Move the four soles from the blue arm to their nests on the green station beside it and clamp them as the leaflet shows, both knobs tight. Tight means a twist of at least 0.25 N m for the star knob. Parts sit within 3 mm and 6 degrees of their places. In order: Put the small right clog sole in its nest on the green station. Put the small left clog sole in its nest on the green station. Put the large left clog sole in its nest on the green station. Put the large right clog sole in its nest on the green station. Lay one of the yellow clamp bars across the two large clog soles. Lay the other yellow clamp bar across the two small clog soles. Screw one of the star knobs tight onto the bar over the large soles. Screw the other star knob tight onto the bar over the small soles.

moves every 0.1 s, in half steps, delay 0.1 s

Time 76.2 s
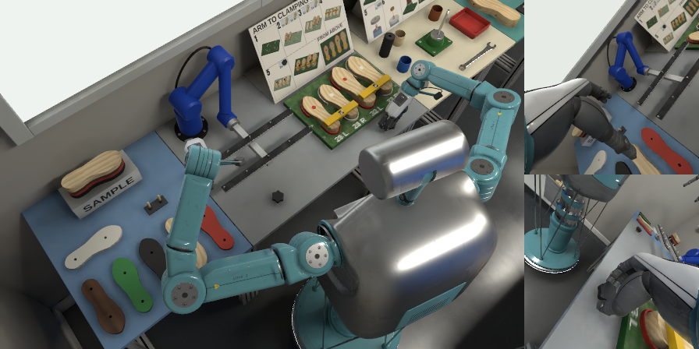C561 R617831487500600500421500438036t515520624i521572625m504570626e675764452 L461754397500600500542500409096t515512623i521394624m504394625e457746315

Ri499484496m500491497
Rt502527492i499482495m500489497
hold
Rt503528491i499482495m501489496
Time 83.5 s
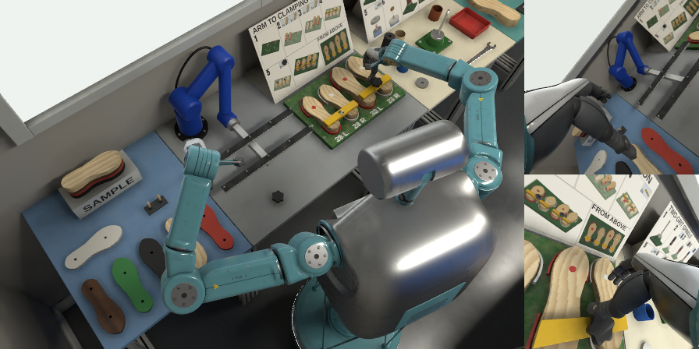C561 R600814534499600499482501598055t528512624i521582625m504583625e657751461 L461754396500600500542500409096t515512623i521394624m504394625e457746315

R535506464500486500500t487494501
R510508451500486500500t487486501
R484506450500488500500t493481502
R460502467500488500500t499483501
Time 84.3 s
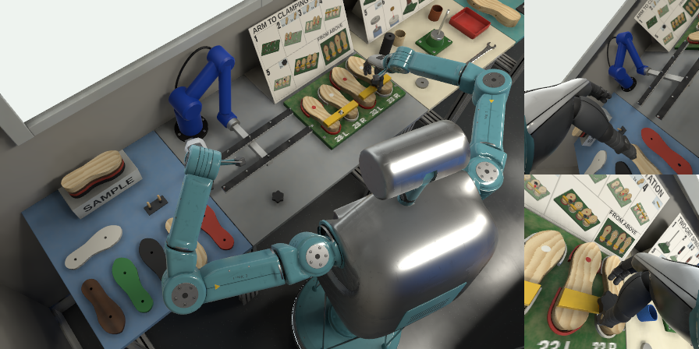C561 R599815526500600499466501594067t509501623i521582625m504583625e663750459 L461754396500600500542500409096t515512623i521394624m504394625e457745315

R500500548502490500500t502511500
R523500539502488500500t496513500
R546502522502488500500t493512500
R553504499500488500500t491505500
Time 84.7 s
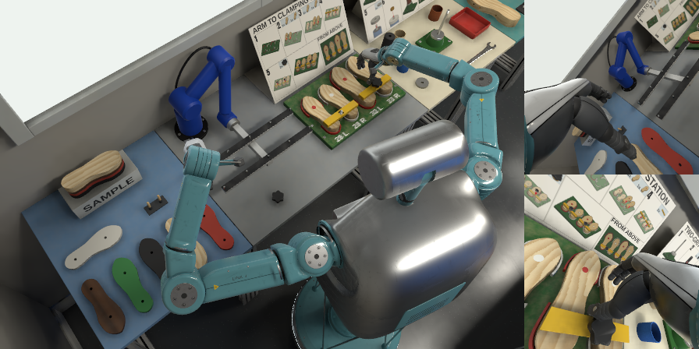C561 R596814533499600499459501591058t527510624i521582625m504583625e657752460 L461754396500600500542500409096t515512623i521394624m504394625e457745315

R549508478500488498500t488496501
R531510460500486498500t485486502e548490484
R513512447498486498500t486477502e540494487
R484512450498486500500t494472502e519500494
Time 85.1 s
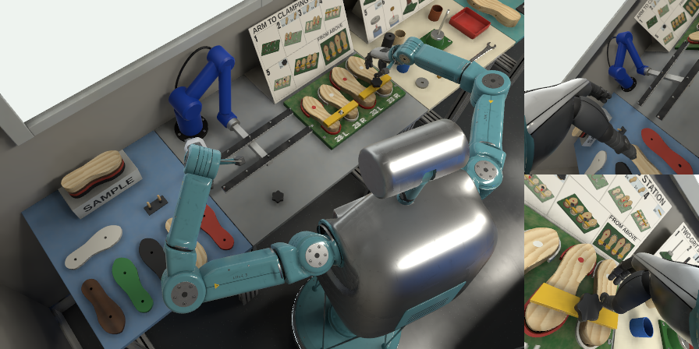C561 R604814531499600500453499588035t513533621i521582625m504583625e665751458 L461754397500600500541500409096t515512623i521394624m504394625e457745315

R460506467500488500500t502478501
R452498494500490500500t506488500
R456500513500490502500t509496501
R468500530500488502500t509503501
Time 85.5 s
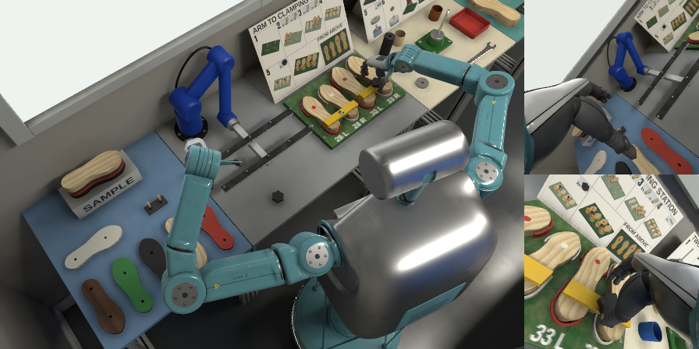C561 R599815524500600499445501584068t506500623i521582625m504583625e665751458 L461754396500600500542500409096t515512623i521394624m504394625e457746315

R483500542502488500500t506509501
R507500543502488500500t499513501
R532502536502488500500t494515500
R550504518500488500500t491511500
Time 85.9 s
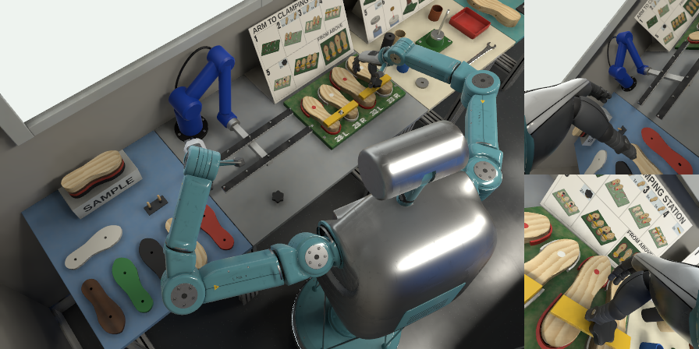C561 R593815530499600499439500579066t527502624i521582625m504583625e657753460 L461754396500600500542500409096t515512623i521394624m504394625e457746315

R557506497500488498500t488503500
R550510474500488498500t486493501
R539512459500488498500t483482502
R537512462498490498500t486472503
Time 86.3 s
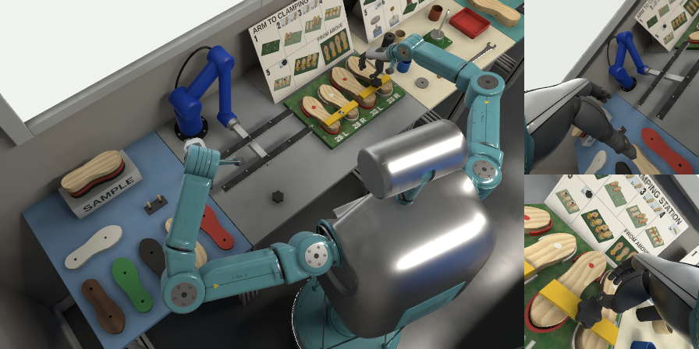C561 R600814531499600500433499575033t520535621i521582625m504583625e663754459 L461754397500600500542500409096t515512623i521394624m504394625e457746315

R532512468t494464503e536494484
R512506467t501471500
R494496465t507495501
R493500475t509506501
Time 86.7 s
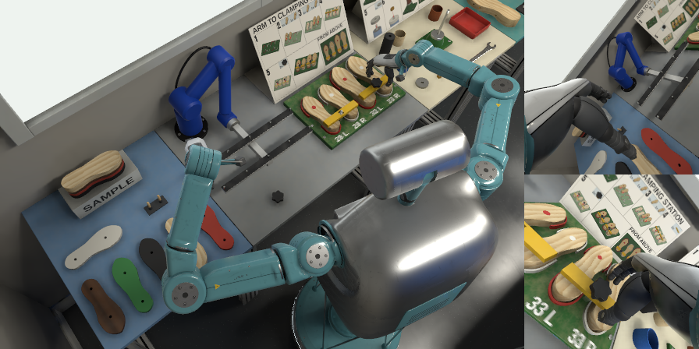C561 R606815524500600499430500572064t506504623i521582625m504583625e671753456 L461754397500600500541500409096t515512623i521394624m504394625e457745315

Rt507510501
R500500500t504506500
hold
hold
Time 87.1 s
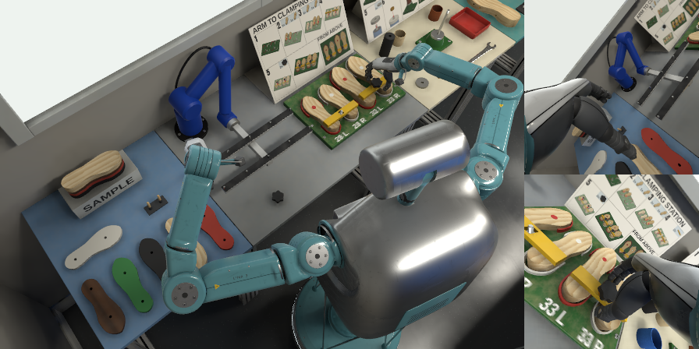C561 R604815521500600499430500572058t514510624i521582625m504583625e672753455 L461754397500600500542500409096t515512623i521394624m504394625e457745315

R500500500500502500500t500505500i500495500m500495500
R500500500500500500500
R500498500500472500500t500505500i500495500m500495500
R500496502502444500500t500504500i500495500m500495500
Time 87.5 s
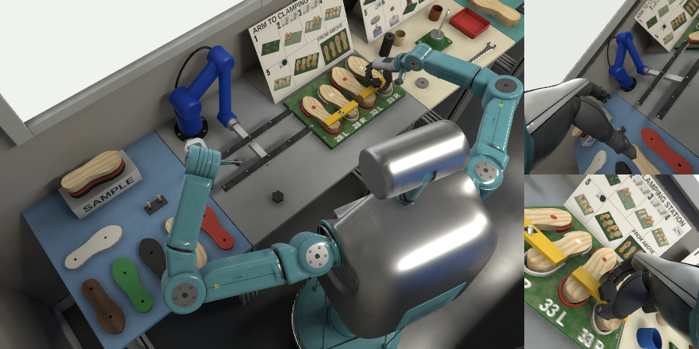C561 R604815521500600499430500572050t515514624i521578625m504579625e672753455 L461754397500600500542500409096t515512623i521394624m504394625e457745315

R498498502502454500500t500504500i500495500m500495500
Rt500504500i500495500m500495500
R500500500500496500500t500504500i500495500m500495500
Rt500504500i500495500m500495500
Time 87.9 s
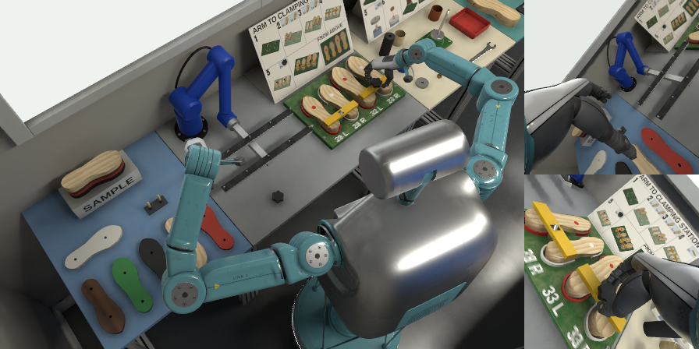C561 R604814521500600500413500550040t515518624i521573625m504573625e670755456 L461754397500600500542500409096t515512623i521394624m504394625e457745315

Rt500499500i500501500m500495500
Rt500509499i500494499m500497499
Rt501522495i500486496m500494497
Rt502526493i500483495m500492496
Rt501521494i499486496m500493497
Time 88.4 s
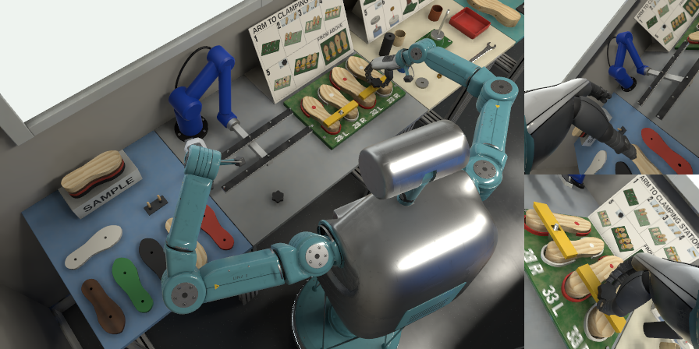C561 R604814521500600500413500550034t516522624i521570625m504570625e670756456 L461754397500600500542500409096t515512623i521394624m504394625e457745315

R500500500500502500500t501524493i499483495m500490497
R500500500500518500500t501526493i499482495
R502500500500536500500t502526493m501490497
R502500500500546500500
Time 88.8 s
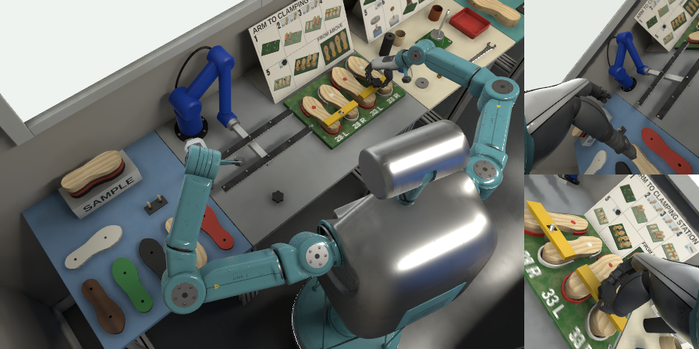C561 R604814521500600500418500557033t514522624i522569625m504570625e670755456 L461754397500600500542500409096t515512623i521394624m504394625e457745315

R502500500500548500500t503528491i499481494m501489496e506474497
R502500500500548500500t504531490i498479493m500488496
R502500500500548500500
R502500500500548500500
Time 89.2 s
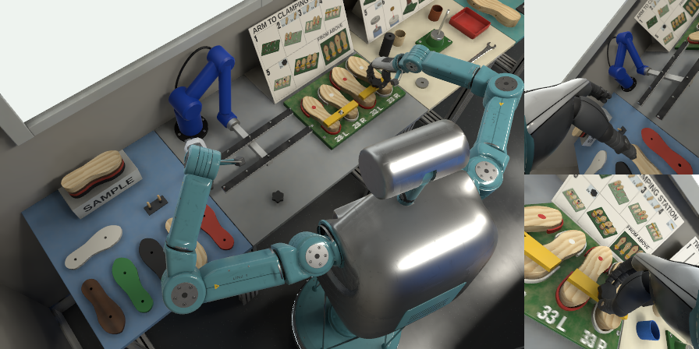C561 R604814521500600500442500582033t515522624i521569625m504570625e672751455 L461754397500600500542500409096t515512623i521394624m504394625e457745315

R502500500500548500500
R502500500500548498500
R504500499498548498500
R502500498498548500500
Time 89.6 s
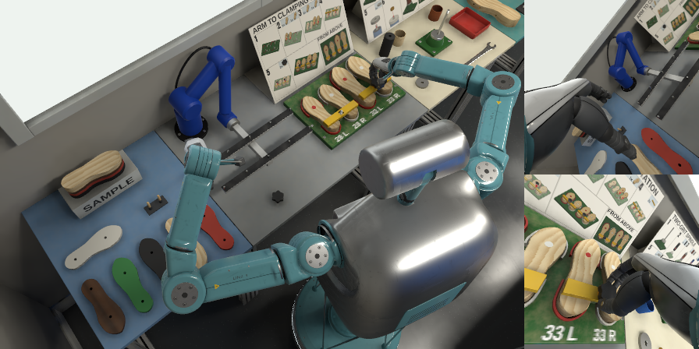C561 R604814521500600500473500596033t515522624i520570625m504570625e670750456 L461754397500600500542500409096t515512623i521394624m504394625e457745315

R502500498500548500500
R502500498500548498500
R502500498498548498500e464494512
R502500498498548500500
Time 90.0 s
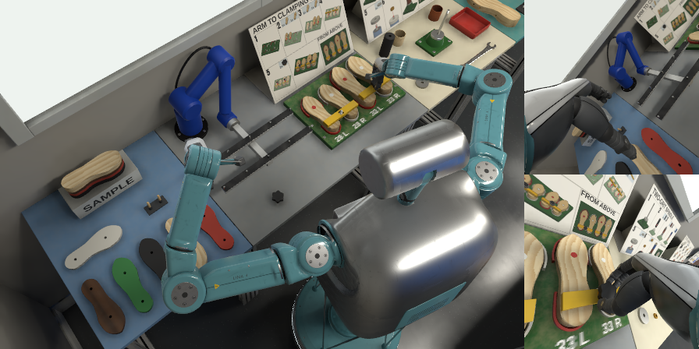C561 R604814522499600500508500600033t516522624i520570625m504570625e664750458 L461754397500600500542500409096t515512623i521394624m504394625e457745315

R502500496500548500500
R502500496500548498500
R502500496498548498500
R502500496498550498500e453498508
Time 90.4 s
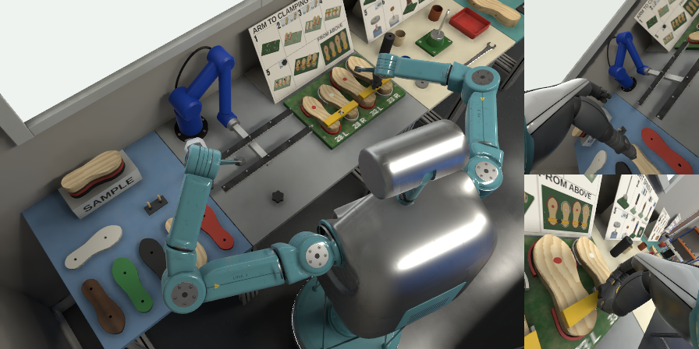C561 R604814522499600501541500591033t516522624i520570625m504569625e656750461 L461754397500600500542500409096t515512623i521394624m504394625e457746315

R502500496498550500500
R500500496498548500500
R500500496498548498500t501531489
R500500496498548498500
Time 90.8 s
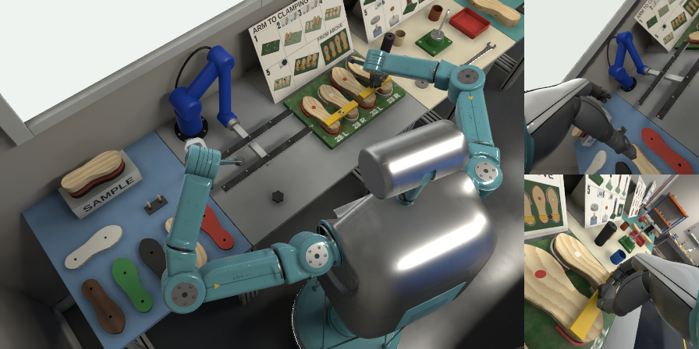C561 R604814522499600500570500571033t516522624i520570625m504569625e647750462 L461754397500600500542500409096t515512623i521394624m504394625e457746315

R500500496498548500500
R501500494498548500500
R501500494498548500500
R501500494498548500500
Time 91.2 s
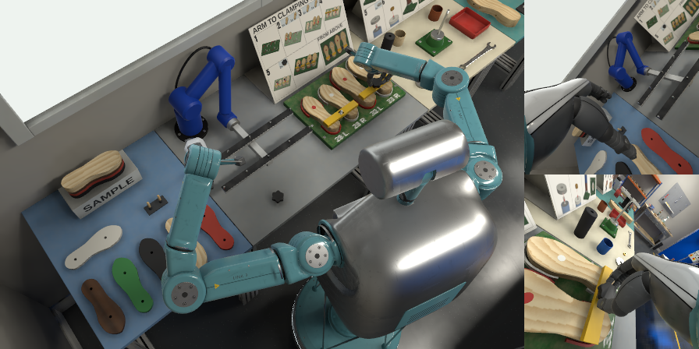C561 R604814522500600500590500543033t516522624i520570625m504569625e637753463 L461754397500600500542500409096t515512623i521394624m504394625e457746315

R500500496498548500500
R499500496498548500500
R499500496498546500500
R499500494498530500500
